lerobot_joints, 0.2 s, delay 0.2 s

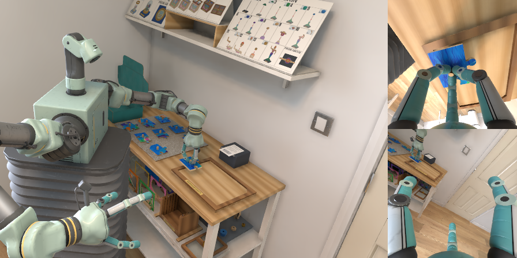R joints 29 129 -73 117 15 72 114, 304 -437 1144, 69 70 -19, 71 -70 2, 142, tips 0 -82 147, 71 41 147, -71 41 147. L joints 68 44 -68 108 -147 125 67, 473 223 905, 0 0 -100, 64 77 0, 6, tips 0 8 146, 10 -6 146, -11 -7 146. Torso joints 368. Base. Camera 401 -1065 1710, 5 89 -44, 99 1 12
{"right_j1.pos": 29.3, "right_j2.pos": 129.0, "right_j3.pos": -73.2, "right_j4.pos": 116.7, "right_j5.pos": 14.7, "right_j6.pos": 72.4, "right_j7.pos": 113.6, "right_grip.pos": 100, "right_thumb_x.pos": 0.0, "right_thumb_y.pos": -81.8, "right_thumb_z.pos": 146.7, "right_index_x.pos": 70.7, "right_index_y.pos": 40.8, "right_index_z.pos": 146.7, "right_middle_x.pos": -70.7, "right_middle_y.pos": 40.8, "right_middle_z.pos": 146.7, "left_j1.pos": 68.5, "left_j2.pos": 43.6, "left_j3.pos": -68.5, "left_j4.pos": 108.0, "left_j5.pos": -146.9, "left_j6.pos": 125.0, "left_j7.pos": 66.7, "left_grip.pos": 4, "left_thumb_x.pos": 0.0, "left_thumb_y.pos": 8.3, "left_thumb_z.pos": 146.2, "left_index_x.pos": 10.1, "left_index_y.pos": -6.0, "left_index_z.pos": 146.1, "left_middle_x.pos": -11.3, "left_middle_y.pos": -6.9, "left_middle_z.pos": 146.1, "t1.pos": 368.1, "forward.pos": 0.0, "left.pos": 0.0, "turn_left.pos": 0.0}

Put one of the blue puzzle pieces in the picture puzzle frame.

{"right_j1.pos": 29.3, "right_j2.pos": 129.1, "right_j3.pos": -73.1, "right_j4.pos": 116.7, "right_j5.pos": 14.6, "right_j6.pos": 72.4, "right_j7.pos": 113.6, "right_grip.pos": 100, "right_thumb_x.pos": 0.0, "right_thumb_y.pos": -81.8, "right_thumb_z.pos": 146.7, "right_index_x.pos": 70.7, "right_index_y.pos": 40.8, "right_index_z.pos": 146.8, "right_middle_x.pos": -70.7, "right_middle_y.pos": 40.8, "right_middle_z.pos": 146.8, "left_j1.pos": 66.3, "left_j2.pos": 42.2, "left_j3.pos": -70.9, "left_j4.pos": 106.8, "left_j5.pos": -146.8, "left_j6.pos": 119.5, "left_j7.pos": 74.5, "left_grip.pos": 0, "left_thumb_x.pos": 0.0, "left_thumb_y.pos": -2.5, "left_thumb_z.pos": 140.2, "left_index_x.pos": -4.1, "left_index_y.pos": 2.1, "left_index_z.pos": 137.9, "left_middle_x.pos": 2.9, "left_middle_y.pos": 1.7, "left_middle_z.pos": 137.7, "t1.pos": 367.4, "forward.pos": 0.1, "left.pos": -0.1, "turn_left.pos": 0.0}
